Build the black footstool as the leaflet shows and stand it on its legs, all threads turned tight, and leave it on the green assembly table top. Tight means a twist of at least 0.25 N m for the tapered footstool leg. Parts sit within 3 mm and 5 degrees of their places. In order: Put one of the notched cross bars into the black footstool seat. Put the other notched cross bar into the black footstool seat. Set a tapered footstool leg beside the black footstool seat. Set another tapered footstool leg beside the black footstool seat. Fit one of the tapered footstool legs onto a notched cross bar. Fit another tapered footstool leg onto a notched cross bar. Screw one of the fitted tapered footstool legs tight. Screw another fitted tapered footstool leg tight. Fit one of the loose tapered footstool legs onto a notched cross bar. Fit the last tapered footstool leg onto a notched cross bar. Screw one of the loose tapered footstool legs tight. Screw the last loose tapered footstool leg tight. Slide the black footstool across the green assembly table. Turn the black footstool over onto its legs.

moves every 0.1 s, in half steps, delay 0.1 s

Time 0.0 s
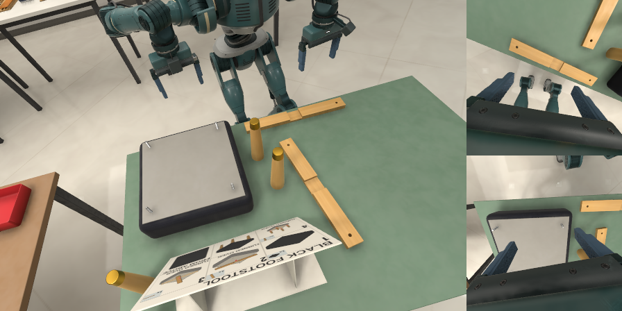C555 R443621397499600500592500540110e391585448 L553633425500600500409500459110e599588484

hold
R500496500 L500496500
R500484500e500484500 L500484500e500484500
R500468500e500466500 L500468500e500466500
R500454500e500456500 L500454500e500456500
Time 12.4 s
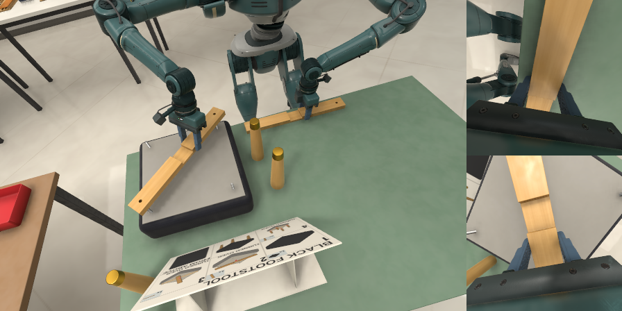C555 R444652364486597479416500554049e402573427 L549693425500600500522500402050e616607437

hold
hold
hold
R498502496499498501500
R496506493499498504500
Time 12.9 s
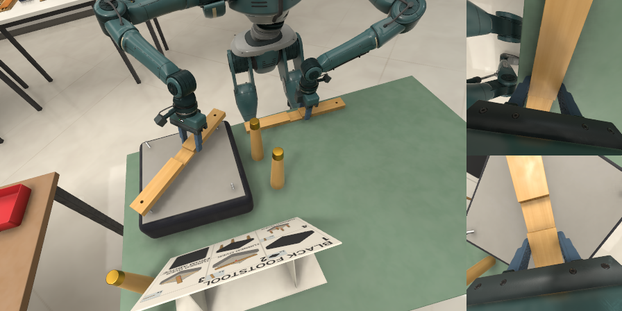C555 R444653364486597479416500554049e402574427 L549693425500600500522500402050e616607437

R497506494499498504500e501512496
R499504499
R499508501
R500510500
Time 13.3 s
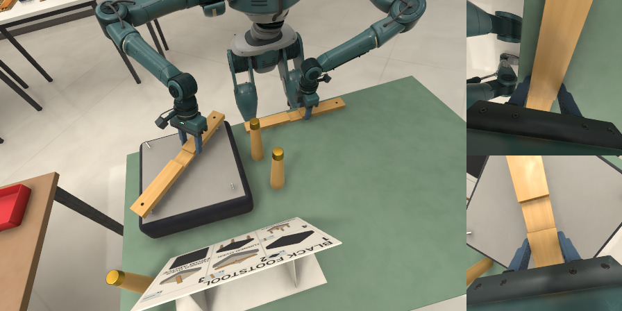C555 R443655364485596478415499553049e402575426 L549693425500600500522500402050e616607437

R501514499
R500518500
hold
R500502500
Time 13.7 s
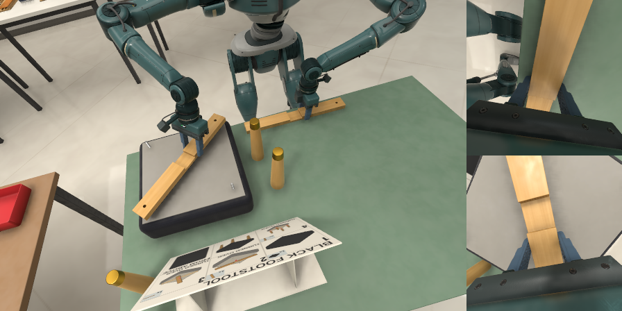C555 R443659363485596478415499553049e403577425 L549693425500600500522500402050e616607437

hold
hold
R500508500
R500518500
R500522500
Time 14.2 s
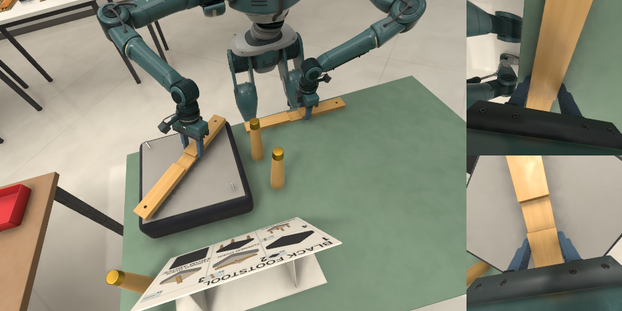C555 R443660363485596478415499553049e403577425 L549693425500600500522500402050e616607437

R500522500
R501516501
R500510500
hold
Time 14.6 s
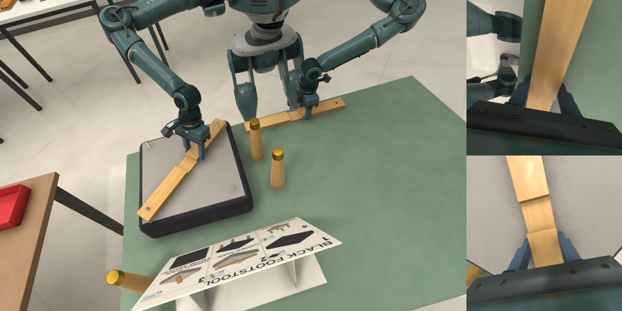C555 R443665363485596478415499553049e404578424 L549693425500600500522500402050e616607437

R500500500
R500500500
hold
R500502500500500500520
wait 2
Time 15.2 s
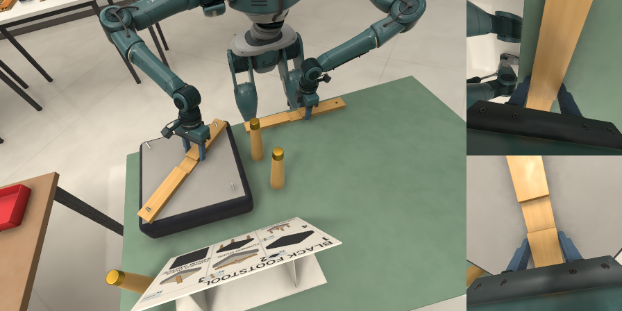C555 R443665363486597478415499553057e404579424 L549693425500600500522500402050e616607437

hold
hold
hold
R500488503500500500506 L500490500
R506470508 L500478500
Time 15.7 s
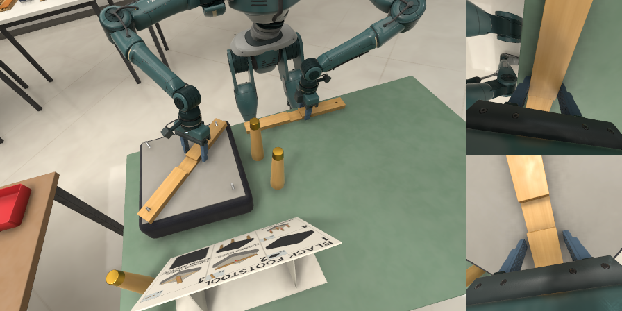C555 R443665364486596478415499552069e404579424 L549693425500600500522500402050e616607437

R520450514501498490500 L499460499499502504500
R534440522505492477500 L498446496497506509500
R557448530508488463500 L495438485495516520500
R577462535510484455500 L491438475491524530500
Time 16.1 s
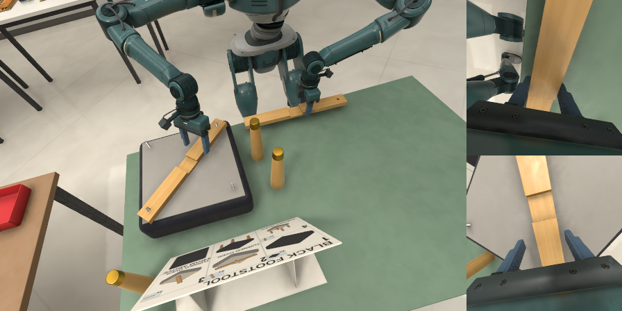C555 R448655367494598479414505550075e400577428 L549685425498600499520500402050e619603438

R590466536510482449500 L491438463488528536500
R593466536510482443500 L491438455485530538500
R593466539510480440500 L489438451481530540500
R591464541510480438500 L488436449477532542500
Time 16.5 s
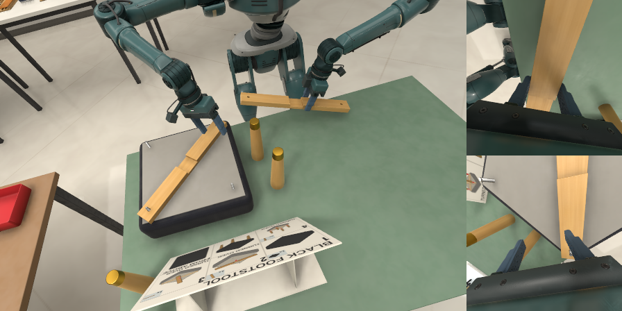C555 R466648375533594489416534541075e397578433 L547672417472596494500494400050e630596445

R591462541510480435500 L489436451473532543500
R590460539509482436500 L491436452470530543500
R590458539507482435500e507516487 L490434449467530543500
R587458539507482435500 L490432449463528542500
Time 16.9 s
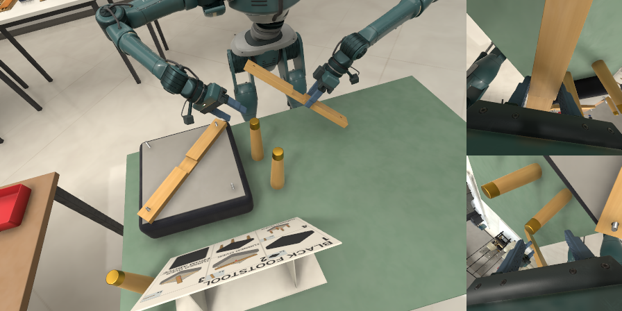C555 R486639383572569503434567534075e396581435 L544658407441579487482471406050e637595454

R584458536506486439500 L492432451461524540500
R581458536506486442500 L493430452460522542500
R580458538506488445500 L495430453458518540500
R573460534503490450500 L495432453458514538500
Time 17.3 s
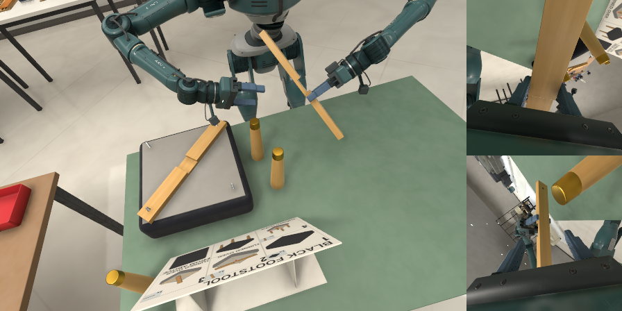C555 R504630392594529515467589532075e399587430 L542643395417552482478439423050e639603460

R556470526502492463500 L495430453458512538500
R536480518502496477500 L496428452460508536500
R519490510501498490500 L498432453463504533500
L499436458467502529500
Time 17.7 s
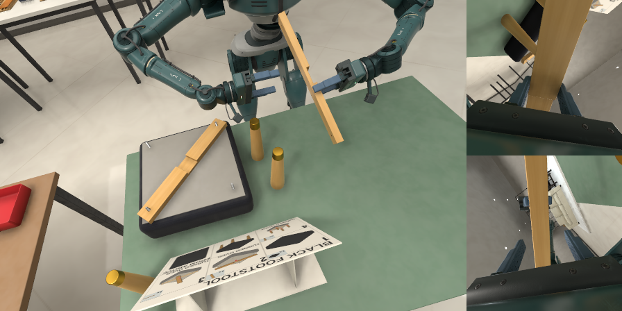C555 R517623398598500521492594533075e405596425 L541627384404517479495413451050e632618460

L501452467475500520500e474518484
L500468477485500513500
L498482490
hold
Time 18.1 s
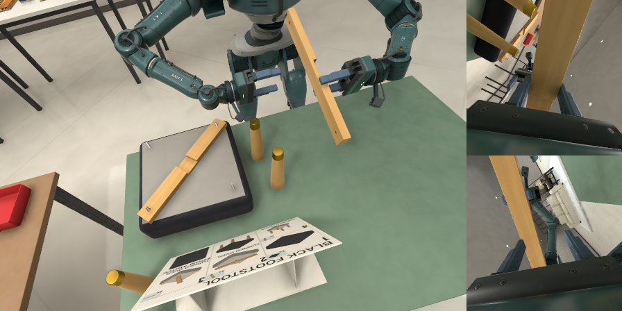C555 R518622398598500522493594533075e405596425 L541618377402501479506406466050e628621457

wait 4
L499500501
hold
hold
hold
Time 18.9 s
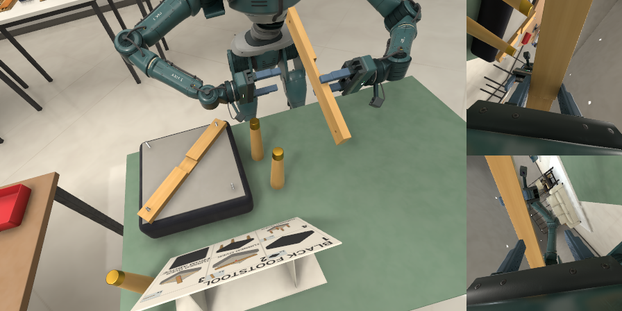C555 R518623398598500522492594533075e405596425 L541617377402500479507406467050e627621457

R506490500
R514480500
R528464499
R541452498501500499500
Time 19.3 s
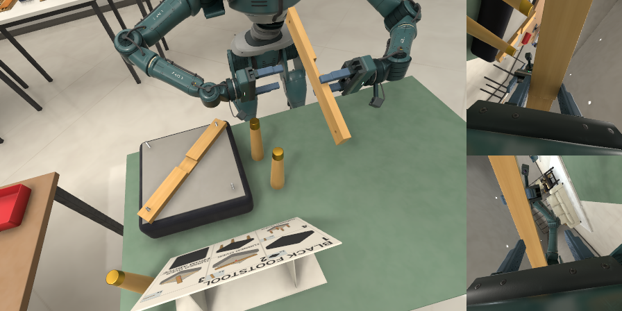C555 R521618398598500522492594533075e406595424 L541617377402500479507406467050e627621457

R548448499
R550452500
R552470506
R551488510
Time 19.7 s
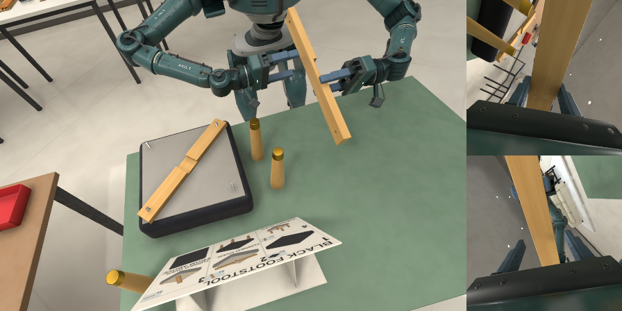C555 R530609398598500522493594534075e410594419 L541617377402500479507406467050e627621457

R544496509e531502474
R535498506
R526500505
R516500504
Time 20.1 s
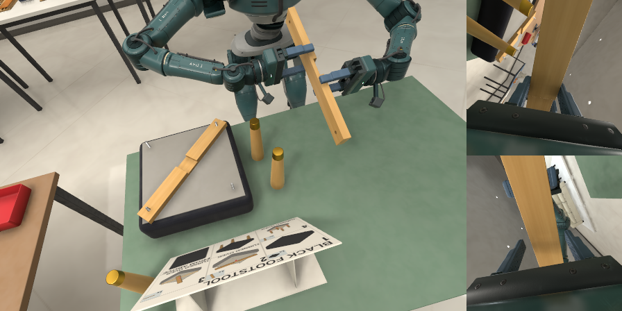C555 R540608400598500522493594534075e416594414 L541617377402500479507406467050e627621457

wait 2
R500500500
hold
R500500500500500500460
R500500500500500500460
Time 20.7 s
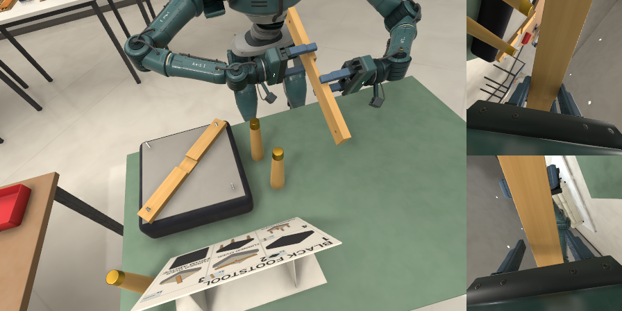C555 R541608400598500522493594534075e417595413 L541617377402500479507406467050e627621457

R500500500499500499460
R500500500499500499460
R500500500500500500460
R500498500500500500490
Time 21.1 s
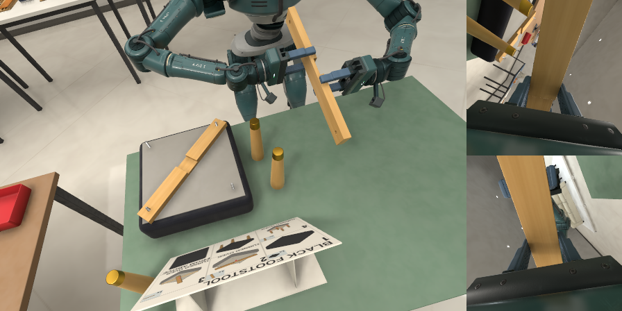C555 R541609400598499522493594533050e417595413 L541617377402500479507406466050e627621457

R500500500500500500490
R500498500500500500490
hold
hold
R500500500
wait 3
L500500500500500500525
hold
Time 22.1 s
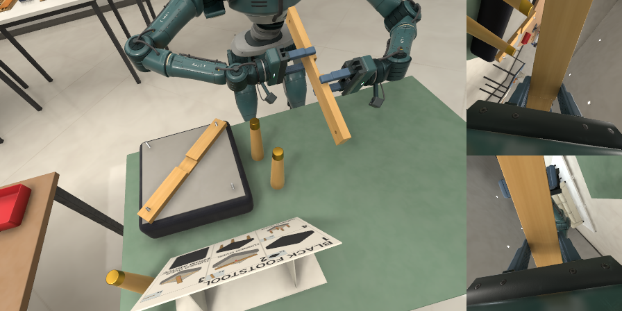C555 R541609400598499522493594534050e417595413 L541617377402500478507406466050e627621457

hold
hold
hold
hold
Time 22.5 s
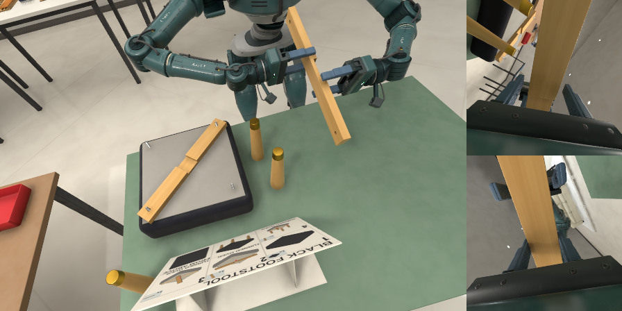C555 R541609400598500522493594534050e417595413 L541617377402500479507406466075e627621457

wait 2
R497498500 L516500504
R494498500 L536500509
R490498499 L561500514500500497500
R487500496497500500500 L582502521500500492500
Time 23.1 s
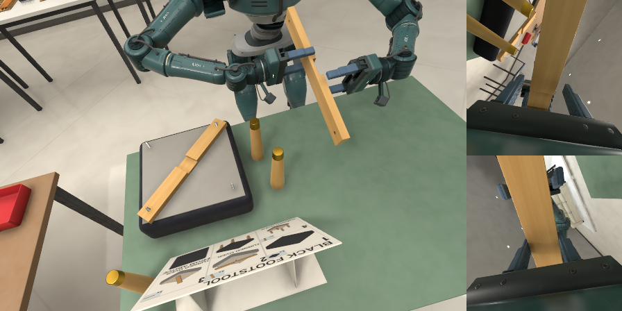C555 R540609400598500522493594534050e417595413 L546617379402501478507406466075e629621459

R480504495487498510500 L588504529501500476500
R470510491478498520500 L587508539503502462500
R440522481469498526500 L582510551505502452500
R409536468465496530500 L579512559506502445500e553418551
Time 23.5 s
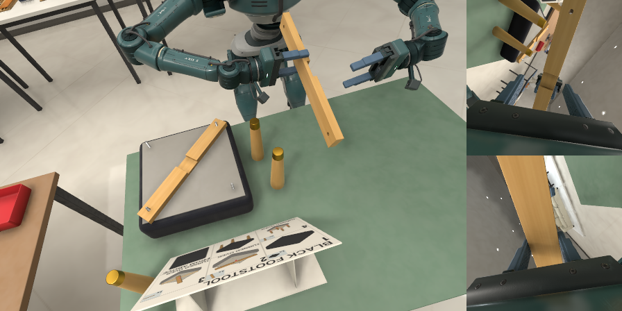C555 R532612398596515522480596519049e412587416 L568619387406526479483408464075e642608471

R392542463463492533500 L578510563507504440500
R389544460461490535500 L580510561509504439500
R390546458461488538500 L583510561507504438500
R389546460461484540500e477474530 L585508562507504438500
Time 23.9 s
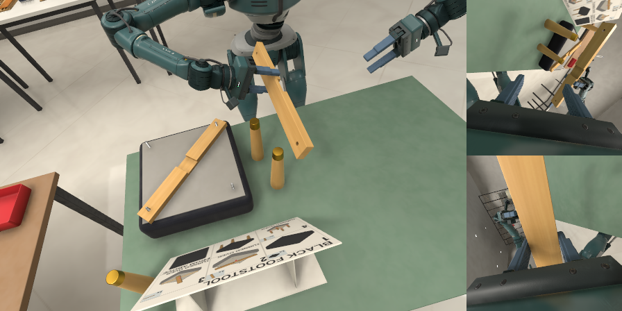C555 R511620390589542520459591494049e405580423 L584621399423562483448424460075e649596479

R389544460461482540500e485478522 L586506563510506438500
R387542458461480540500e486486520 L588506562510506438500
R385544459464476543500e489486517 L588504562510506440500
R383542460467474543500 L586502563510506443500
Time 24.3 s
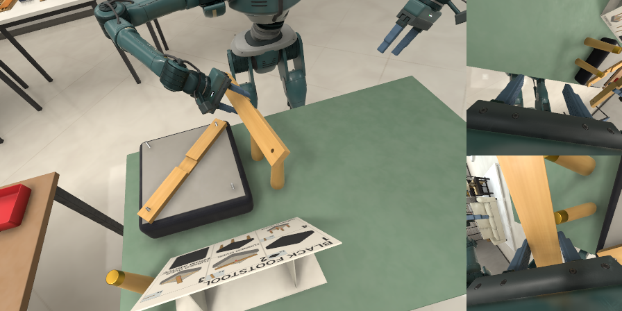C555 R486630381569571516438568462049e401576428 L603622413459591490419459459075e652587487

R383540457470472543500 L588500562510506446500
R383540457473470543500 L580498558509506453500
R382540459474470542500 L560498544508506466500
R382538459478470540500 L539498529505504480500
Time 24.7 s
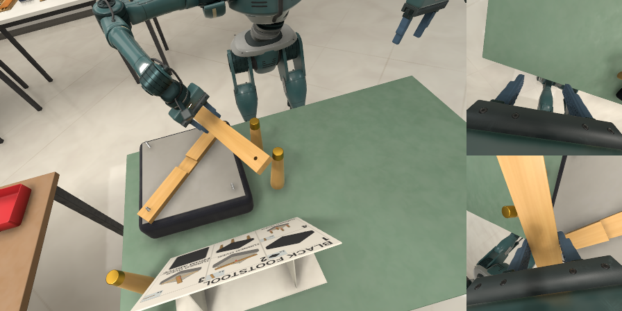C555 R461639372539591510432536436049e400575429 L620621426494600498408493460075e653583494

R382538459481472540500e501496499 L519500515504502490500
R387538458485474538500e504494496 L506500503
R400538462488474533500e507500490
R422540472492478528500e507506490 L500500500
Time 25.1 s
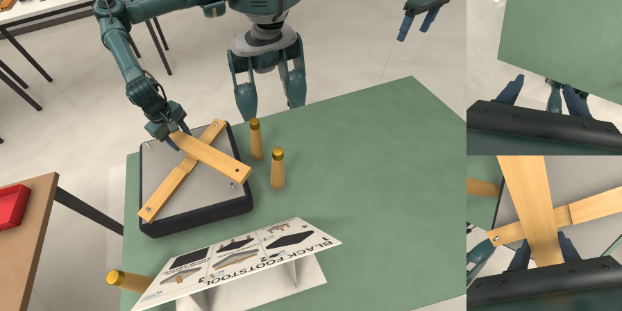C555 R436647363511599503441509420049e400574429 L624621429500600500408500461075e653582497

R454534484493488519500e505504491
R486526495
R499514499
hold
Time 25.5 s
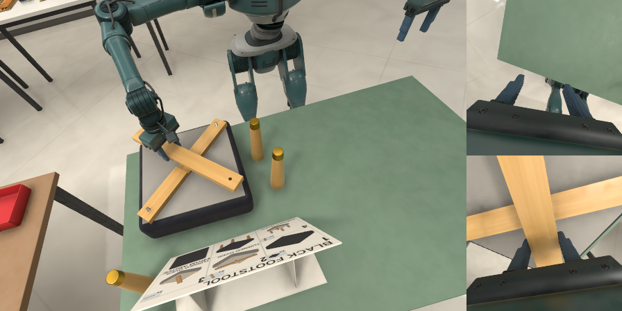C555 R428654360499600500447500415049e401575427 L624621429500600500408500461075e653582496

hold
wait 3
R503496500
hold
hold
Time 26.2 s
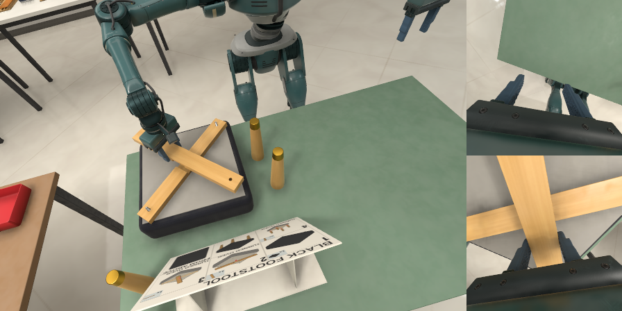C555 R428654360500600500447500415049e402575427 L624621429500600500408500461075e653582496

hold
R500502500501498499500
R500506500500498497500
hold
R500504500
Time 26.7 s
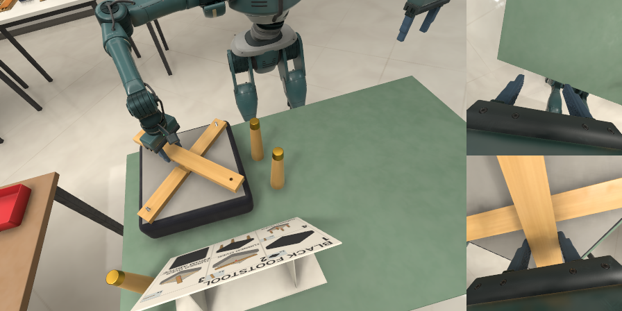C555 R428655360501600500448501415049e402576427 L624621429500600500408500461075e653582496

R500506500
R500510500
R500514500
R500518500
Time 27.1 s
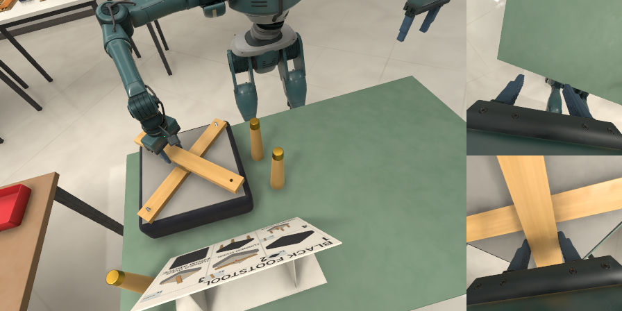C555 R428657360500600500448501415050e402576426 L624621429500600500408500461075e653582496

hold
R501504499
hold
hold
R501506499
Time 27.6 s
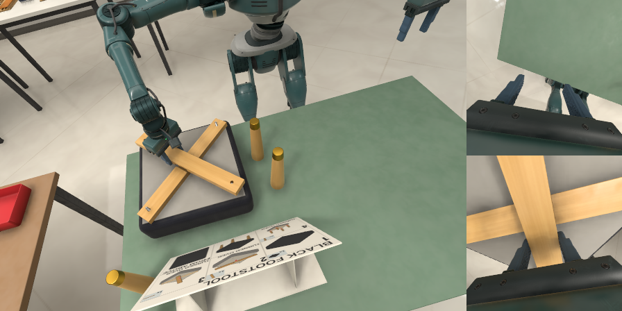C555 R428659360500600500448501415049e402577426 L624621429500600500408500461075e653582496

R501516499
R501524499
R501524499
R501516499
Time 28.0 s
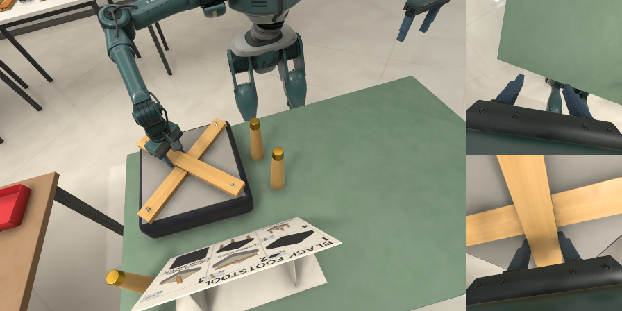C555 R428663360500600501448501415049e403578425 L624621429500600500408500461075e653582496

R503510500
hold
hold
hold
R501498499500500500520
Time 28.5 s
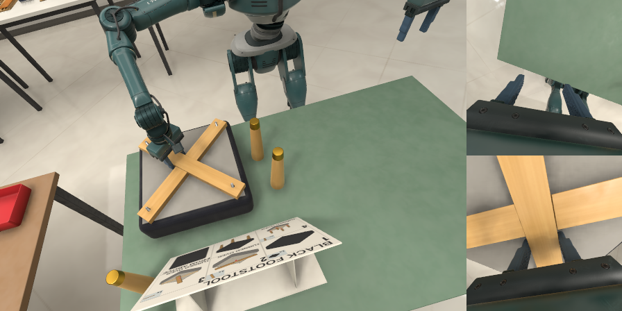C555 R428666360500600500448500415049e403579424 L624621429500600500408500461075e653582496

hold
hold
hold
hold
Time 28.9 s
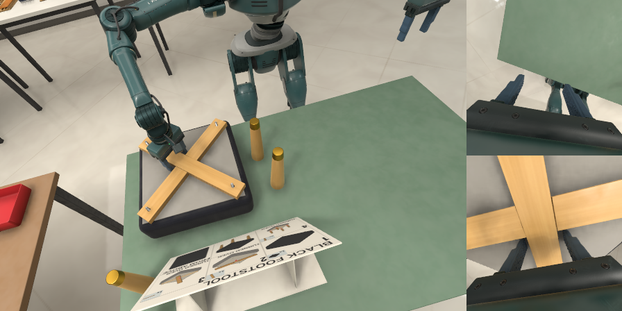C555 R428665360501600500448500415069e404579424 L624621429500600500408500461075e653582496

hold
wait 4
R499502501
hold
hold
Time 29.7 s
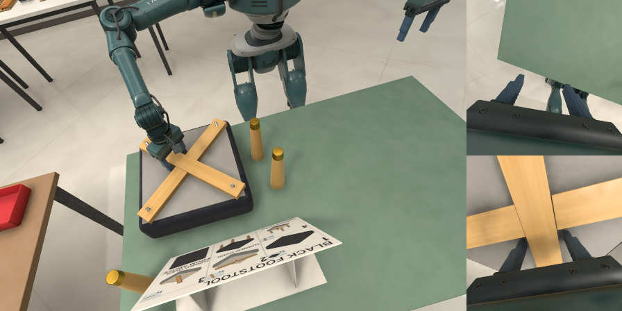C555 R428666360500600500448500415069e403579424 L624621429500600500408500461075e653582496

hold
R500486500 L500486500
R500468500 L500472500
R500442500 L500466500
R499422501 L500468500
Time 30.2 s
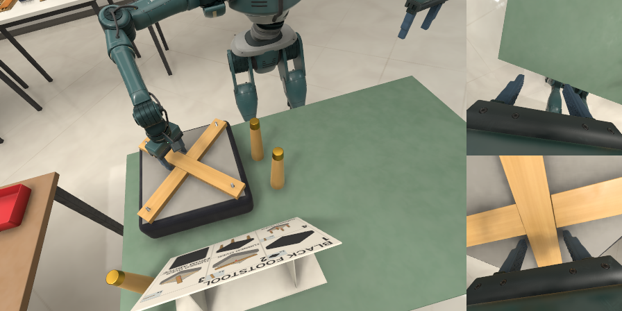C555 R428661360500600500448500415069e402577426 L624617429500600500408500461075e653582495

R500406500 L500480500
R501398501
R500396500e496472510
R500396500e500468506
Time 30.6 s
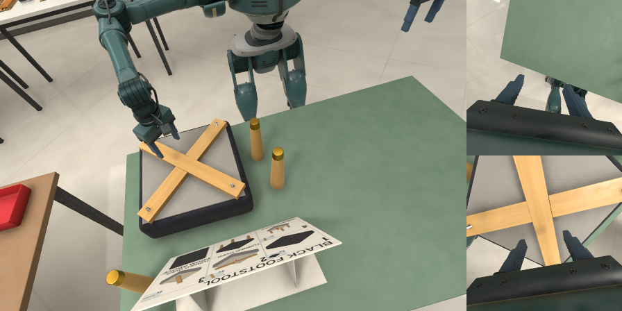C555 R428642360500600500448500415069e400574429 L624613429500600500408500461075e653582494

R500398500
R501402501
R501426501
R500452500
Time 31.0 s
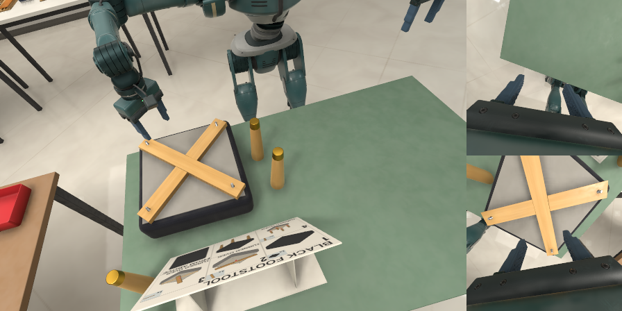C555 R428620360500600500448500415069e400568430 L624614429500600500408500461075e653582494

R499478499
hold
R500500500
hold
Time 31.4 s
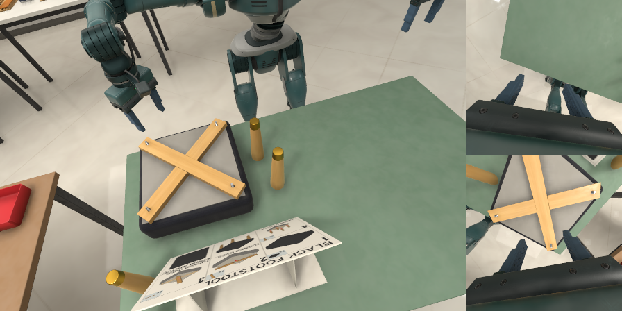C555 R428613360500600500448500415069e401566430 L624614429500600500408500461075e653582494

hold
R500508500e500506500 L500508500e501504501
R500520500e499518501 L500520500e500516503
R500532500e499528501 L500532500e500528503
R500542500e499534501 L500542500e500532503
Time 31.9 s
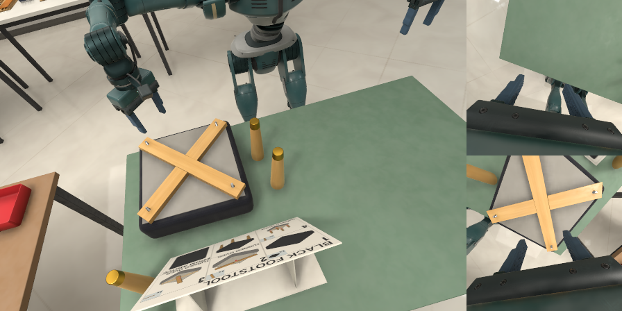C555 R428616360500600500448500415069e401568430 L624617429500600500408500461075e653583495

R500540500e499534501 L500540500e501534501
R500534500e500530503 L500532500e501532501
R500536500e500536500 L500536500e500536500
R500536500e500540500 L500538500e500538500
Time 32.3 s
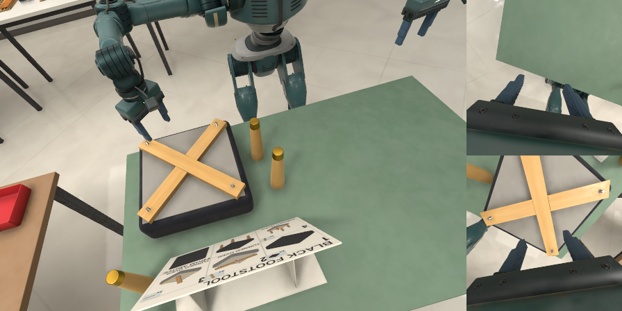C555 R428625360500600500448500415069e400575430 L624625429500600500408500461075e653590495

R500538500e500540500 L500538500e500538500
R500540500e500540500 L500538500e500540500
R500540500e500540500 L500540500e500540500
R500538500e500540500 L500540500e500540500
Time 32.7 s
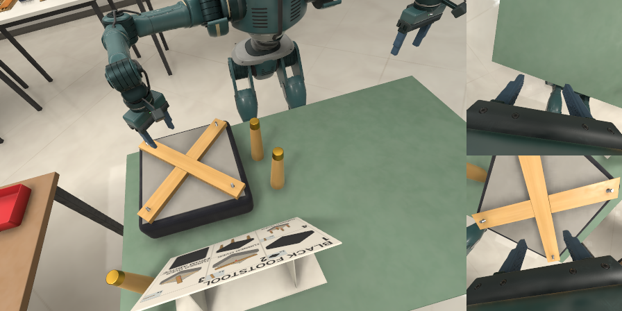C555 R428634360500600500448500415069e400584430 L624634429500600500408500461075e653599495

R500538500e500540500 L500538500e500540500
R500540500e500540500 L500538500e500540500
R500540500e500538500 L500538500e500540500
R500536500e500536500 L500536500e500538500
